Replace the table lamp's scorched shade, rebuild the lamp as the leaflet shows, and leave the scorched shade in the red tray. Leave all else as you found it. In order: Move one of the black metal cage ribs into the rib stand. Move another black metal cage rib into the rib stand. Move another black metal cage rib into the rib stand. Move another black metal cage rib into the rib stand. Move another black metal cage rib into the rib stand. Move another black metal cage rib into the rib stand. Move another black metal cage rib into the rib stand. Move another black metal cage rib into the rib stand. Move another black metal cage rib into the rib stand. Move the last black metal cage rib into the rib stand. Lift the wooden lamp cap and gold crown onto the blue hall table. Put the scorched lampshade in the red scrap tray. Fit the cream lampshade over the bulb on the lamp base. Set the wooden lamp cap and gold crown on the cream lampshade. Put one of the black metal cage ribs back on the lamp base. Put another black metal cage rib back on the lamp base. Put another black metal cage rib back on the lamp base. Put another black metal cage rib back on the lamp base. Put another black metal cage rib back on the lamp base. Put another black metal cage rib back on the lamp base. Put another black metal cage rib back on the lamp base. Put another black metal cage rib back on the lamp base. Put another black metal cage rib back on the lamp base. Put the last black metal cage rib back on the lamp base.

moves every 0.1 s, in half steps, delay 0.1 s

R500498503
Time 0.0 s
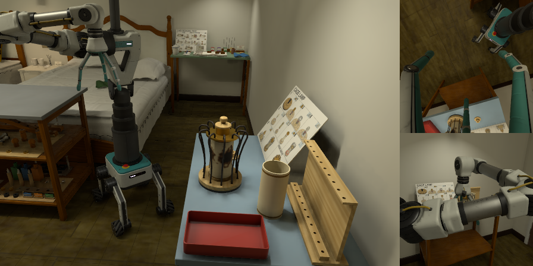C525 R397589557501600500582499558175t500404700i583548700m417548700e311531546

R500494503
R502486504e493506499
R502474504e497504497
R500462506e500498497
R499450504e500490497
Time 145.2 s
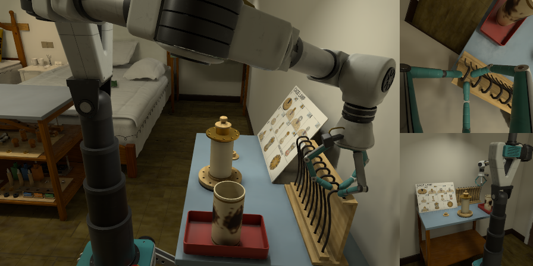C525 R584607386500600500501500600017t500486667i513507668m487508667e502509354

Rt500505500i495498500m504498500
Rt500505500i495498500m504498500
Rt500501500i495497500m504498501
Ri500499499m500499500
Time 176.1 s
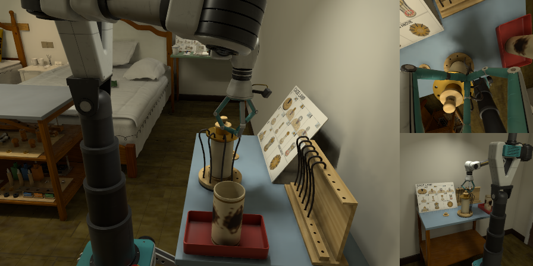C525 R534606460498600499420498440000t500494663i504505666m495505665e514510375

R499504501
hold
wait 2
Rt500512493i485489488m515489488
Rt500499500i499497497m501497497
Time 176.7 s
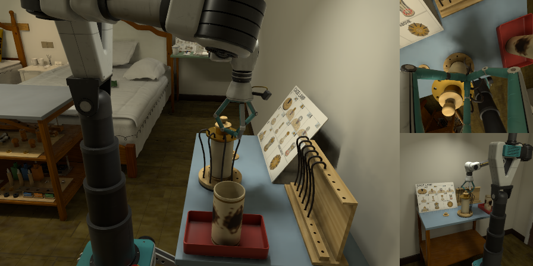C525 R534607460498600499420498440000t500493663i504505666m495505665e514510376

Rt500490504i510503502m491503502
Rt500489505i512505502m490504502
Rt500490504m490505503
Rt500497501i503502501m496502501
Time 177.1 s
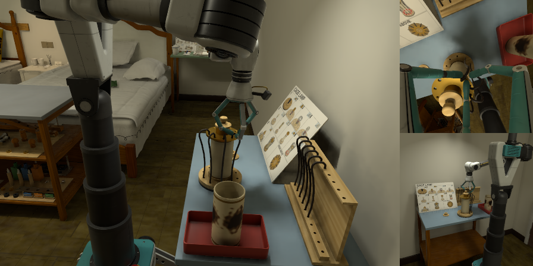C525 R534607460498600499420498440022t500482668i515508667m486508667e514510375

hold
R499496501t500502500
R507482495499506499500
R519466485499516499500
R545458465499544499500
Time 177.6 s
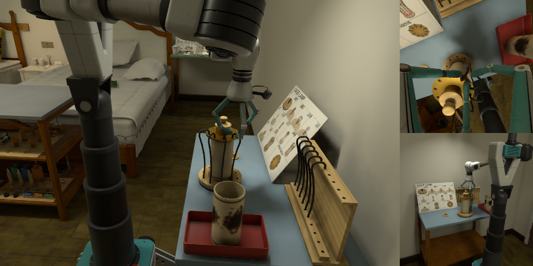C525 R535605459499600498418498443022t500483668i515509668m485509668e514509375

R568460448500572497500
R584468436500598497500e482482460
R587472433500610497500
R584476433499616499500
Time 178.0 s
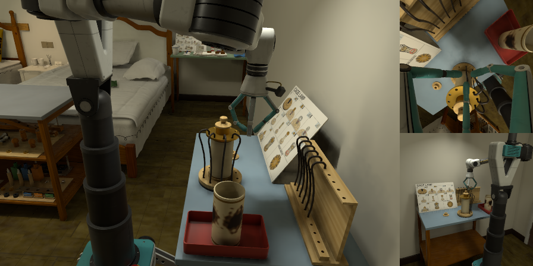C525 R548599449499600499401499487022t500483668i515509668m485509668e512506369

R580478438499616499500
R576482439499618499500
R575482441500618497500e492496485
R576484439500618497500e495496490
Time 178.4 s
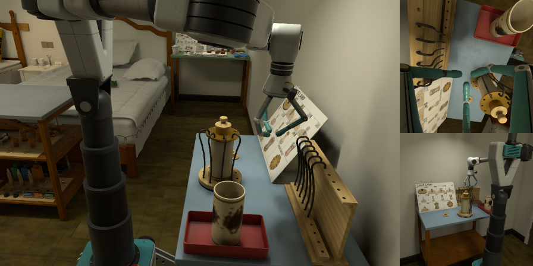C525 R561596439499600499414499551022t500483668i515509668m485509668e510506366

R579484439500616497500e498494496
R583486435500616497500
R587490433500616497500
R588504431500606497500
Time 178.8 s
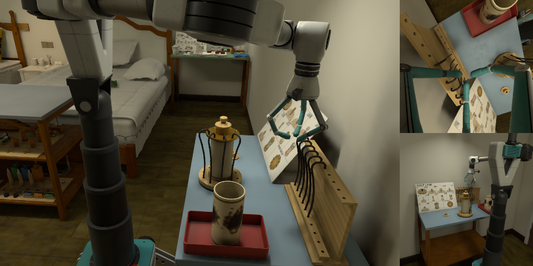C525 R575594428500600500464500593022t500483668i515509668m485509668e510505366

R583520435499588499500
R560534454499558499500
R534540474e508518518
R512536492
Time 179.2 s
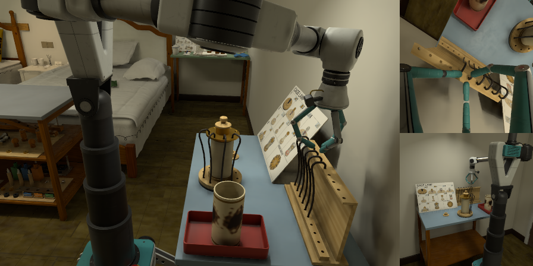C525 R586599419499600500504500600022t500483668i515509668m485509668e511509369

R501526499
hold
hold
hold
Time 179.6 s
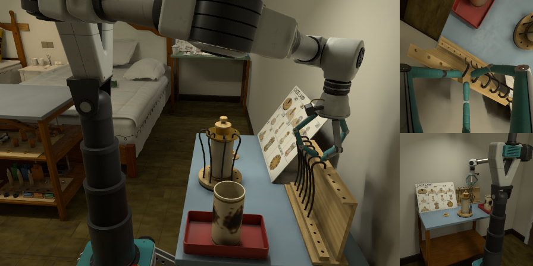C525 R587603419500600500504500600022t500483668i515509668m485509668e512510370

hold
R496510502500496500500
R494522500500492500500
R493526499500492500500
R496520499t500503500i497498500m503499500
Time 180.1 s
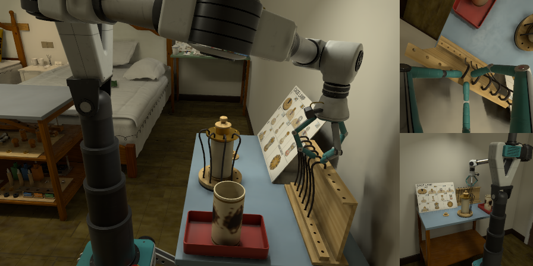C525 R587606419500600500501500600022t500483668i515509668m485509668e512511370

R497510500t500506500i495497500m504498500
Rm504498500
R497500503t500506500i495497500m504497500
Rt500506500i495497500m504497500
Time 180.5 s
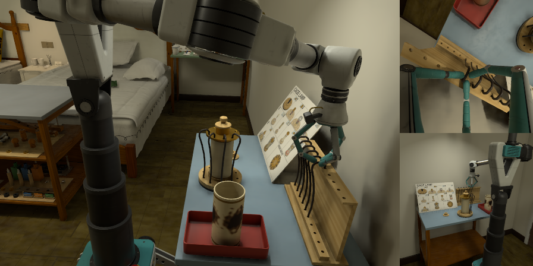C525 R587607419500600500500500600010t500489668i510506668m489506668e511512370

Rt500501500i499500500m500499500
Rt500509493i491494493m510494493
Rt500517486i482488485m520488485
R499494501t500523482i476484480m525485480
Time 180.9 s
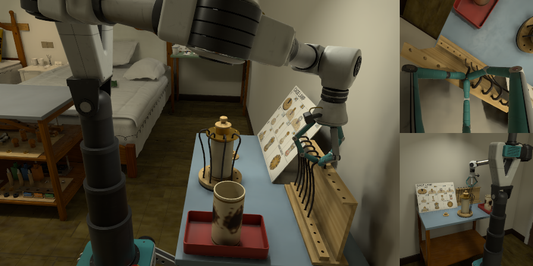C525 R586607419500600500500500600002t500493666i504505665m495506665e511512370

R499478501t500521484
R495462506500496500500t500518488i479485482m520485483
R478452521500476500500i479484482m521485483
R458452543500452500500
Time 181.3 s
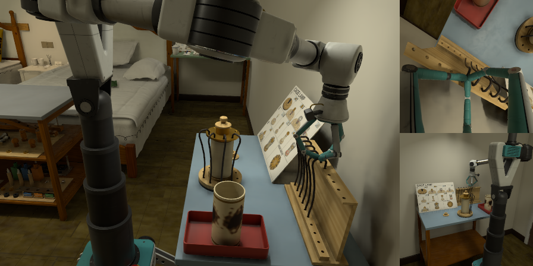C525 R586603419500600500497500600000t500495663i504506665m495506665e511510369

R442458561499424501500e497476492
R434464570499402501500e501478499
R433472572499388501500e504482504
R434478570499382501500e503484503
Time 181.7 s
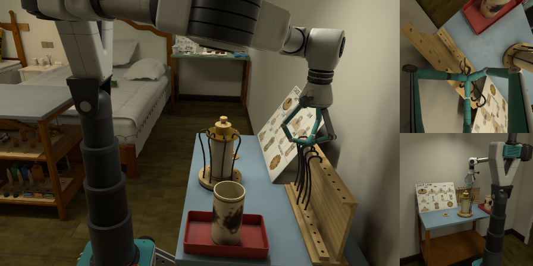C525 R576597429500600500450500587000t500495663i504506665m495506665e511507368

R437480567499382501500
R440482564499382501500
R441484563497382503500
R442484561500380503500e508490515
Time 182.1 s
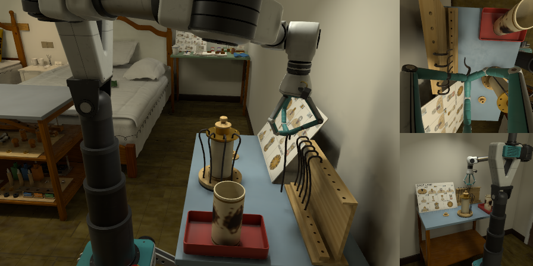C525 R566595440500600499407501536000t500495663i504506665m495506665e512505369

R442486561499380504500e510490519
R442486561500380503500e510488519
R440490564500382503500e513488525
R440490567500382503500
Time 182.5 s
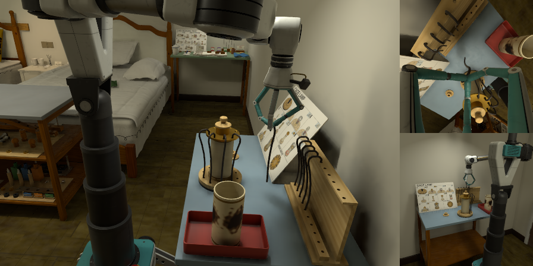C525 R557593450500600498405499469000t500495663i504506665m495506665e514503373

R436494571499382504500
R435498573499382504500
R433512574500390503500
R436528571500406503500
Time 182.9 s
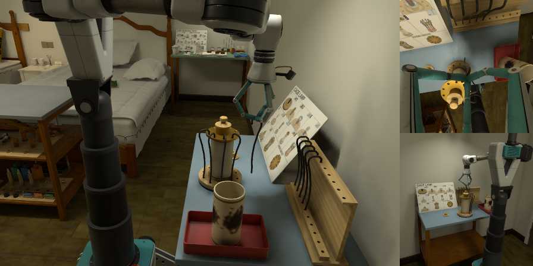C525 R547593461499600497444497417000t500495663i504506665m495506665e517502379

R452540554500436503500
R469544534
R484538515e502516510
R492528506
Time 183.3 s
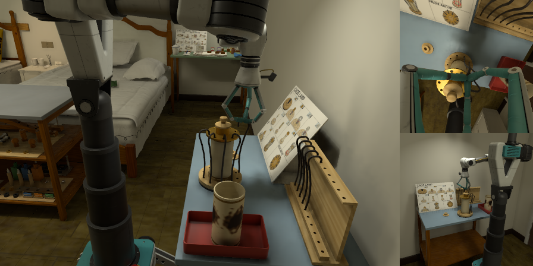C525 R541599468499600496469496405000t500495663i504506665m495506665e518505384

R496514502501500499500
hold
hold
hold
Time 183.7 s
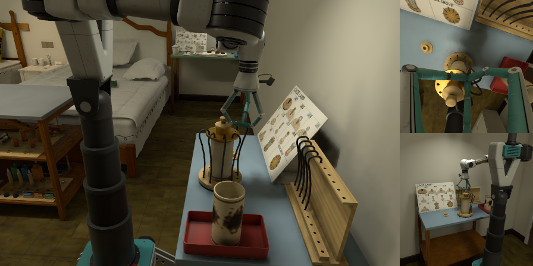C525 R541602468499600497469497405000t500495663i504506665m495506665e518507385

hold
R497502503
R497504503500498500500
R497508503
R497510503
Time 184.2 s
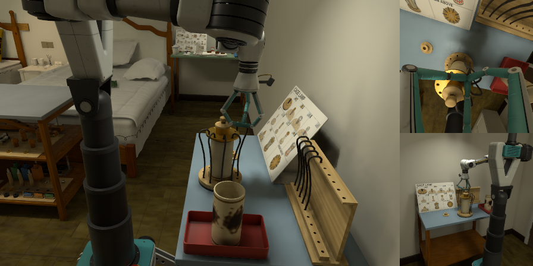C525 R541602468499600497470497405000t500495663i504506665m495506665e518507385

R497514503
R499516501
R500516503
R500516503
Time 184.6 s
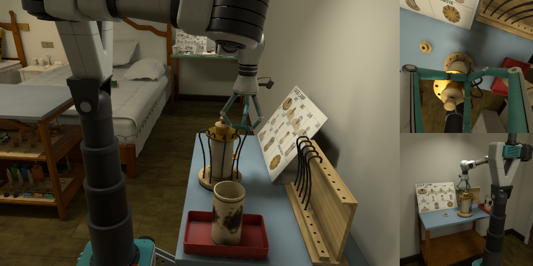C525 R540605468499600497470497405000t500495663i504506665m495506665e518509385

hold
hold
hold
hold
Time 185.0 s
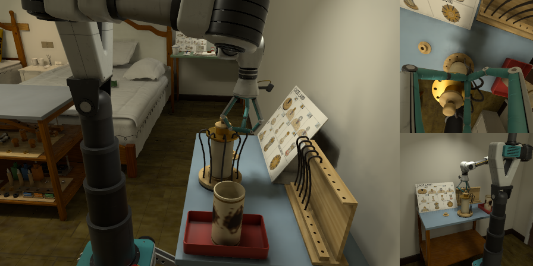C525 R541607468499600497470497405000t500495663i504506665m495506665e518510385

Rt500516490i481486484m518486485
Rt500505497i492492493m508492493
Rt500493502i506500500m495500500
Rt500488504i511503502m490503502
Rt500488505i511504502m490504503
Rt500493503
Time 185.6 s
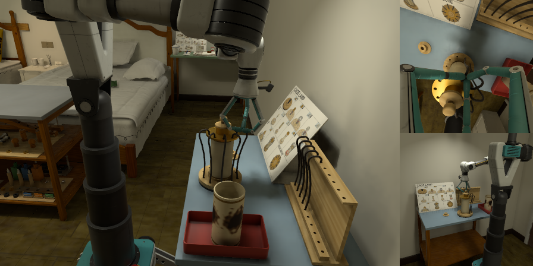C525 R541607468499600497470497405015t500485666i511507666m489507666e518510385

Rt500499501m498501501
hold
R501490499499504499500
R508474494499508499500
R523462480499528499500
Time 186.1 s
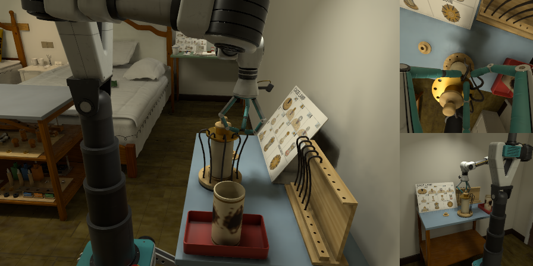C525 R541606468499600497469497405023t500482668i515509667m485509668e518509385

R542458465500558497500
R556462453500586497500
R561468447500604497500
R561472447501612496500e488494468
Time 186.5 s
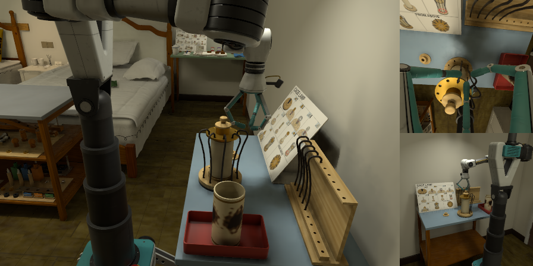C525 R548600462499600497440497420023t500482668i515509667m485509668e517507380

R558476450501614496500e490490472
R557478452501616496500
R554482455500616497500
R554484455500616497500
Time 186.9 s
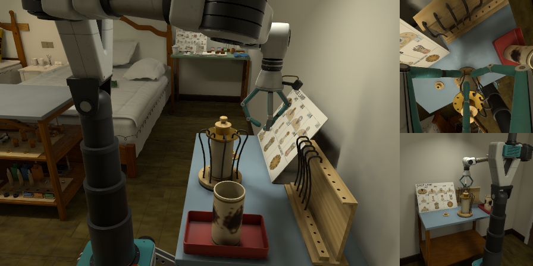C525 R558596453500600498404499473023t500482668i515509667m485509668e515506376

R553484456500616497500
R551484455501616499500e495496488
R551486455501616499500
R556488453501616499500
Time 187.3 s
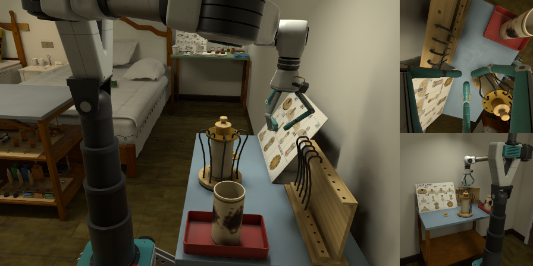C525 R567594446499600499407500538023t500482668i515509667m485509668e514506374

R557490452500616497500
R558494447500616497500
R561496444500616497500e500506500
R562506443501608499500e503508505
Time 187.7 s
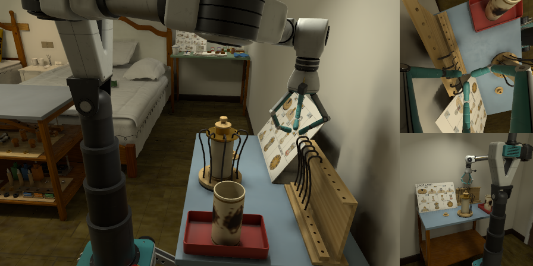C525 R577593437500600499450500587023t500482668i515509667m485509668e513507373

R562520443501596499500e502510507
R549536455501572499500
R530542470499542499500
R512540487499518499500
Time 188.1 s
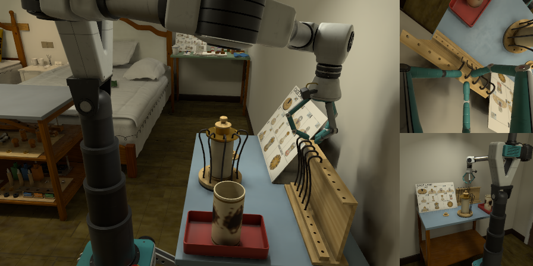C525 R586597429500600500500500600023t500482668i515509667m485509668e514509374

R503532497
R499520501
hold
hold
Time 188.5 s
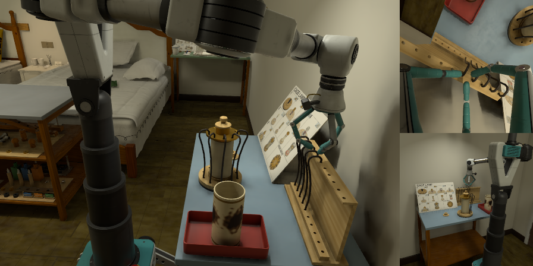C525 R588602427500600500505500600023t500482668i515509667m485509668e514511375

hold
hold
R494510500500498500500
R493522499500496500500
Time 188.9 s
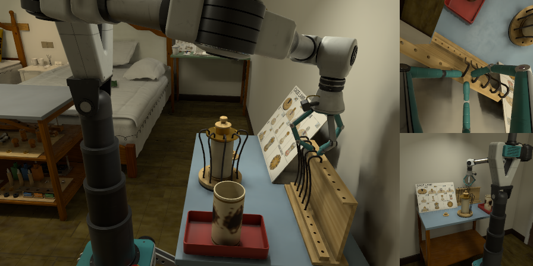C525 R588603427500600500504500600023t500482668i515509667m485509668e514511375

R493526499
R497520500t500503500i498499501m503498500
R499510501500498500500t500506500i496498501m504497500
R497504503i496498500m504497500
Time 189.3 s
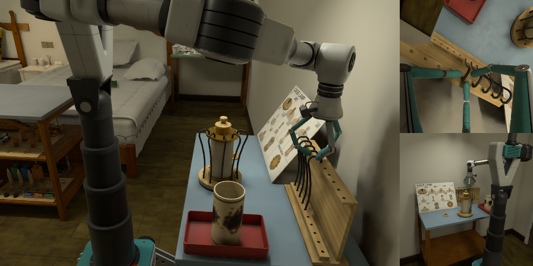C525 R587607427500600500503500600020t500484668i514508668m487508668e514513375

Rt500506500i495497500m505497500
Rt500506500i495497500m505498500
Rt500501500i495497500m501500500
Ri495497499
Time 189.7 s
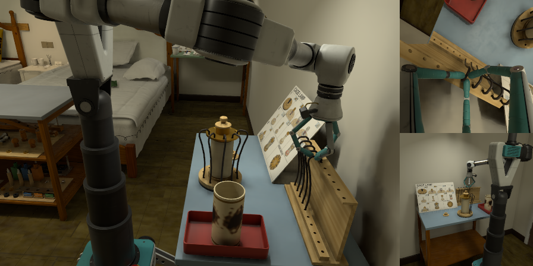C525 R587607427500600500502500600008t500490669i509506668m492506668e514514375

Ri495496499
Rt500503498i499499499m501498499
Rt500512493i491494493m511493493
Rt500520486i482488485m521488485
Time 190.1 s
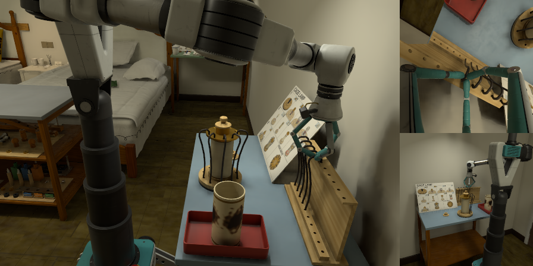C525 R587607427500600500502500600006t500489668i505505668m492505668e514514375

Rt500524481i475484478m525485479
R499494501t500522484i476484480m524485481
R499480501t500519487i477484480
R495464506500504500500
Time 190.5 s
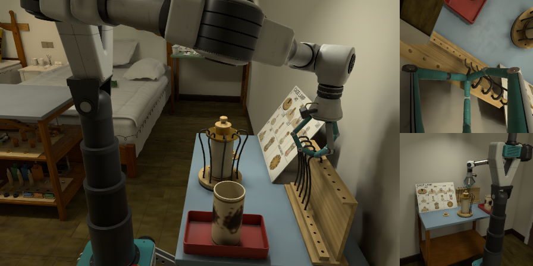C525 R587607427500600500502500600000t500494663i503505666m495505666e514514375

R479454524500522500500
R459454546500546500500e498476490
R444460565499576499500
R435468576499598499500
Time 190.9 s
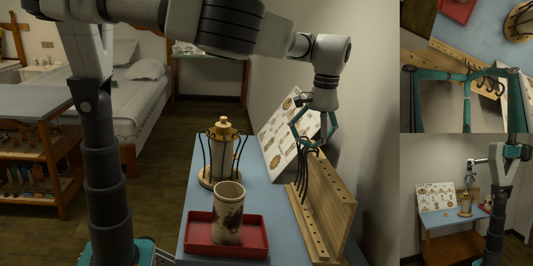C525 R582600432500600500523500597000t500494663i503505666m495505666e514510374

R435474579499610499500
R438478576500616500500
R442482571500618500500e507502517
R443484570500620500500e508504521
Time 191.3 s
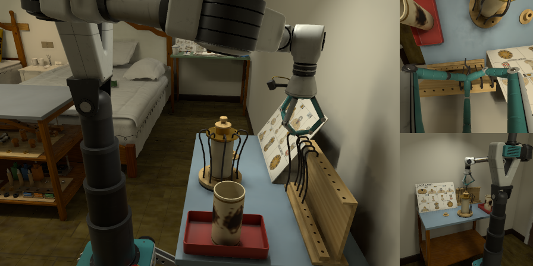C525 R572596444501600499576500565000t500494663i503505666m495505666e514510375

R444484568500620500500e508502521
R444486568500618500500e510506525
R446486567499618499500
R446486567499618499500
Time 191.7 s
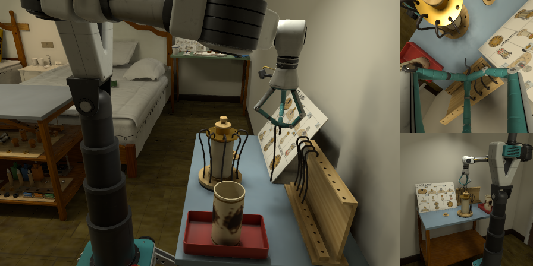C525 R563594455500600498600500503000t500494663i503505666m495505666e516511379

R446486569500620497500
R443486572500620497500
R439490574500620497500e511514539
R433496574500618497500e509518541
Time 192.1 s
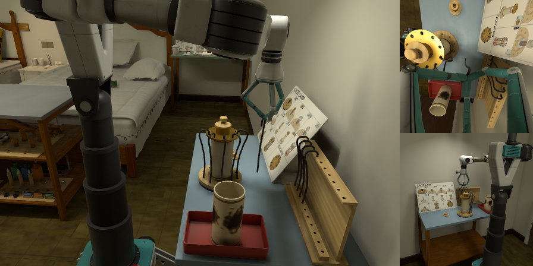C525 R554593466500600497580498440000t500494663i503505666m495505666e517513385

R427512572498608496500e506524538
R424528564500594497500e503536538
R440538546500562497500
R462542528500534500500
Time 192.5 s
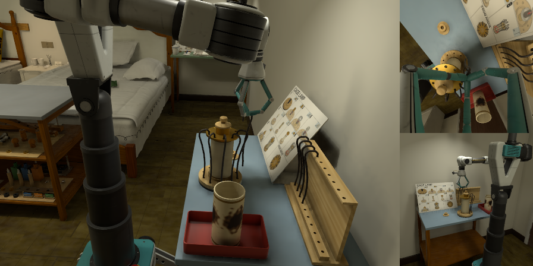C525 R543596477501600497537497407000t500494663i503505666m495505666e518518391

R482536514500512500500
R492526506
R496516504
hold
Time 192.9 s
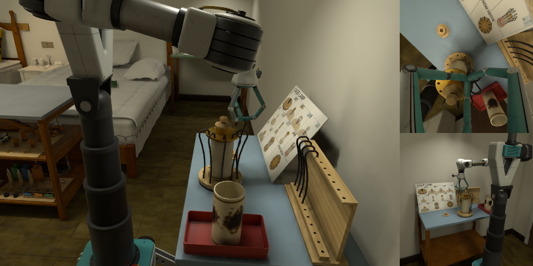C525 R541601478500600497532497405000t500494663i503505666m495505666e518521393

hold
R499498501
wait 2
R499498501503502500500
R499500501504502498500
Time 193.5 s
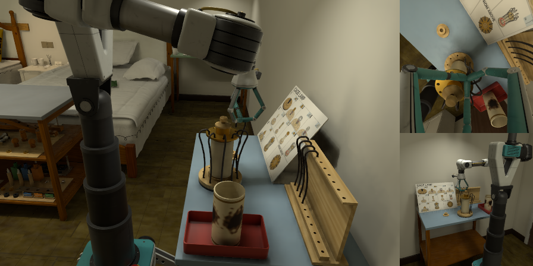C525 R541602478500600497532497405000t500494663i503505666m495505666e518522392

R499500501504502498500
R499502501
R499506501
R499510501
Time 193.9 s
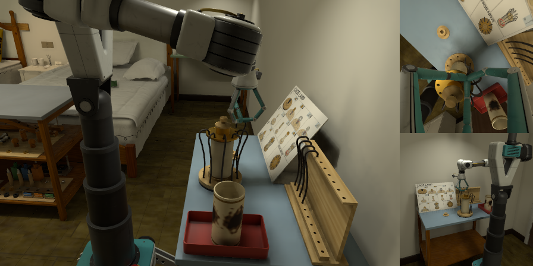C525 R541602478501600499531499405000t500494663i503505666m495505666e517522391

R497514500
R496516502
R497518503
R497516503
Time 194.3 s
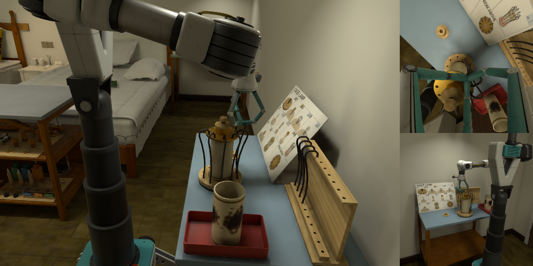C525 R541605478501600499531499405000t500494663i503505666m495505666e517524391

R500512503
hold
R499500501
hold
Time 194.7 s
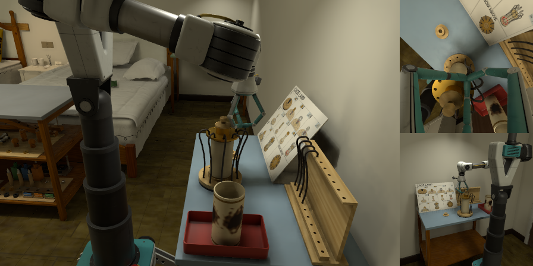C525 R541607478501600499531499405000t500494663i503505666m495505666e517525392

hold
Rt500516489i480485483m521486483
Rt500506496i491492492m509492492
Rt500493502i506501499m495501499
Rt500489504i512504502m490504502
Rt500488505
Rt500494502i507503502
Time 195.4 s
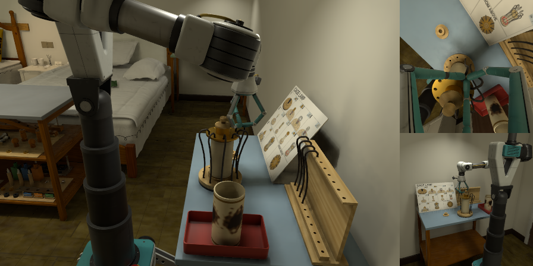C525 R541607478501600499531499405015t500485667i511507667m488507666e516525391

Rt500499500i502501500
hold
R501490499500496500500t500501500
R510472492500488500500
R527460476500466500500
